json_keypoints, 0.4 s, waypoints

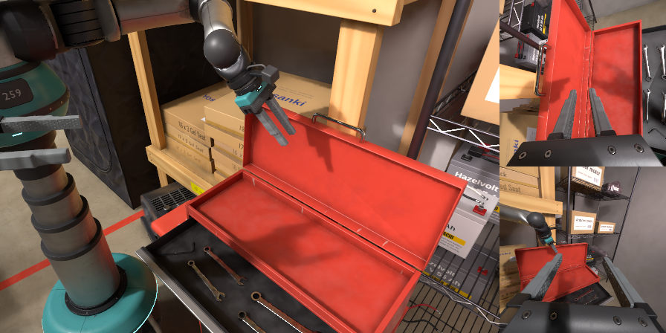R 383 -9 1144, 53 84 -7, 85 -53 2, 80. L 438 398 991, 43 38 -82, 15 -93 -35, 24. Camera 828 -111 1376, -57 57 -59, 72 70 -1
{"right": {"points": [319.3, -109.8, 1152.4, 340.8, 18.0, 1143.1, 425.4, -35.2, 1145.0]}, "left": {"points": [386.2, 353.2, 1090.0, 440.9, 378.1, 983.8, 434.2, 418.7, 999.0]}}

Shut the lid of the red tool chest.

{"right": {"points": [319.5, -109.9, 1152.3, 341.0, 18.0, 1143.0, 425.6, -35.3, 1144.8]}, "left": {"points": [417.8, 457.9, 1134.4, 468.7, 482.0, 1026.2, 469.0, 522.0, 1044.2]}}
